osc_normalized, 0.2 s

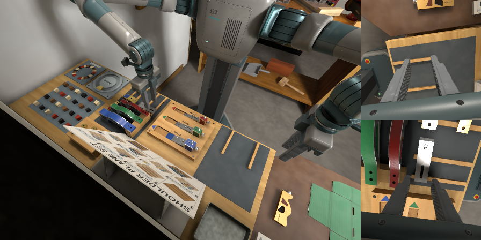R 493 -157 71, 0 2 -100, -100 2 0, 41. L 492 407 169, 0 0 -100, 100 -2 0, 40. Base. Camera 870 210 649, -51 -28 -81, -51 86 3

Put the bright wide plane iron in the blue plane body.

[-0.002, -0.028, -0.026, -0.009, 0.004, 0.002, 0.35, 0.000, 0.000, 0.000, 0.000, 0.000, 0.000, 0.38, 0.000, 0.000, 0.000]
